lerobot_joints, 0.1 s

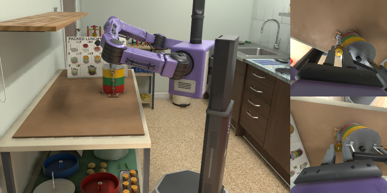R joints 94 8 110 67 29 143 136, 548 -4 188, 0 0 -100, -73 68 0, 25. L joints 108 41 92 103 -30 -125 -26, 469 132 186, 0 0 -100, 73 -68 0, 25. Torso joints 656. Base. Camera -309 1432 536, 38 -86 -33, -91 -41 2
{"right_j1.pos": 94.1, "right_j2.pos": 7.8, "right_j3.pos": 109.7, "right_j4.pos": 66.7, "right_j5.pos": 29.5, "right_j6.pos": 142.6, "right_j7.pos": 136.1, "right_grip.pos": 26, "left_j1.pos": 107.6, "left_j2.pos": 40.8, "left_j3.pos": 92.5, "left_j4.pos": 102.5, "left_j5.pos": -29.8, "left_j6.pos": -125.1, "left_j7.pos": -25.7, "left_grip.pos": 26, "t1.pos": 656.5, "forward.pos": 0.0, "left.pos": 0.0, "turn_left.pos": 0.0}

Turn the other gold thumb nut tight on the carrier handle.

{"right_j1.pos": 93.4, "right_j2.pos": 7.6, "right_j3.pos": 110.8, "right_j4.pos": 66.7, "right_j5.pos": 28.1, "right_j6.pos": 143.3, "right_j7.pos": 141.7, "right_grip.pos": 14, "left_j1.pos": 106.4, "left_j2.pos": 40.8, "left_j3.pos": 93.7, "left_j4.pos": 102.5, "left_j5.pos": -30.0, "left_j6.pos": -126.0, "left_j7.pos": -31.3, "left_grip.pos": 14, "t1.pos": 656.5, "forward.pos": 0.0, "left.pos": 0.0, "turn_left.pos": 0.0}
